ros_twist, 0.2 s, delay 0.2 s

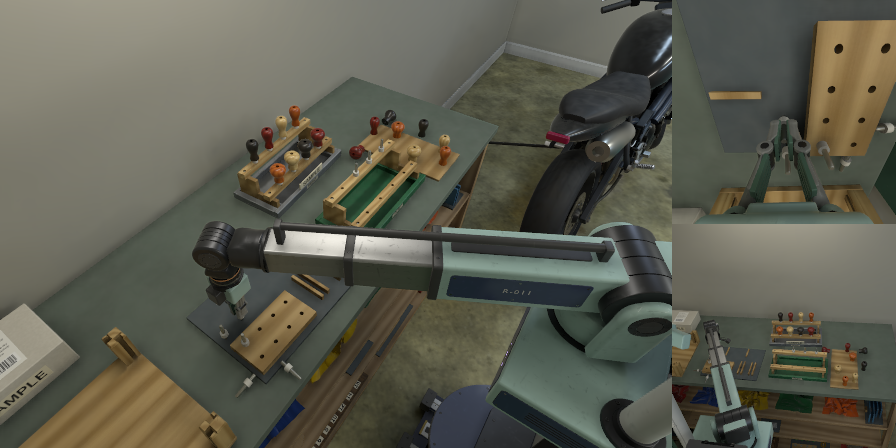R 678 330 914, 0 0 -100, -100 -1 0, 7. Base. Camera 210 593 1732, 40 -55 -74, -81 -58 -1

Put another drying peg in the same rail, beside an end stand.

twist: {linear: {x: 0.004, y: -0.206, z: 0.071}, angular: {x: 0.00, y: 0.00, z: 0.00}}
gripper: {position: 0.000}
cmd_vel: {linear: {x: 0.000, y: 0.000}, angular: {z: 0.00}}
